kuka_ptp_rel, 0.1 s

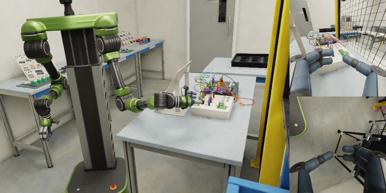R joints 0 -43 135 0 -99 -1, 258 -220 762, 55 1 -84, 84 0 55, 20, tips 0 -19 129, 12 18 130, -12 18 131. L joints 38 13 99 -66 -58 147, 349 720 1026, -64 77 -8, 77 63 -10, 20, tips 0 19 129, 12 -18 131, -12 -18 131. Torso joints 570. Base. Camera 1523 430 1505, -93 -1 -36, 2 100 -7

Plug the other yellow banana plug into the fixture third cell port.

END
